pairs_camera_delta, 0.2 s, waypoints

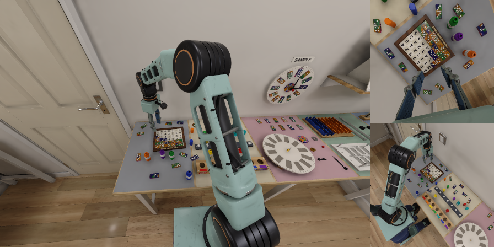R -172 5 729, -1 71 70, -27 68 -68, 55. Base. Head -3 45. Camera 1500, 0 -71 -71

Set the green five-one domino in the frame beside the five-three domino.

position x=+0 y=+0 z=-1 rotation rx=+0.0 ry=+0.0 rz=+0.0 | base forward=+14 left=+25 turn_left=+0.0
